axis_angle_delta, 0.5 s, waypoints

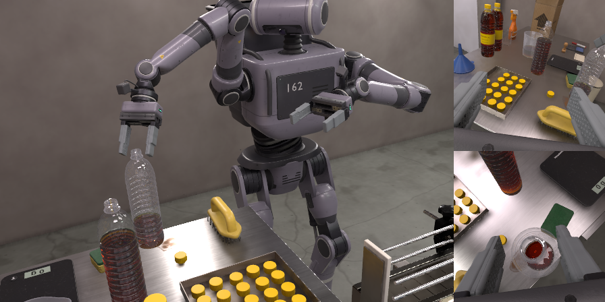R 348 -620 275, 50 -37 -78, -58 -81 1, 61. L 466 -189 301, 34 -92 -17, -94 -35 -1, 94. Camera 1378 -773 692, -86 33 -39, 38 92 -7

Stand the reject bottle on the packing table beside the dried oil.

right position: -3.3 2.4 7.2; rotation: -0.23 -0.97 0.00 0.5; gripper: 8.3
left position: 0.0 0.0 0.0
